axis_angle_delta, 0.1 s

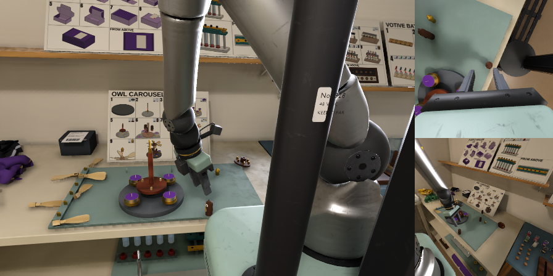R 321 188 902, 15 -30 -94, -90 -44 0, 42. Camera -304 291 1295, 92 -17 -36, -16 -99 4

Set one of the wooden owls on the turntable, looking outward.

position: -0.8 -2.0 -1.6; rotation: -0.21 -0.09 -0.97 9.6
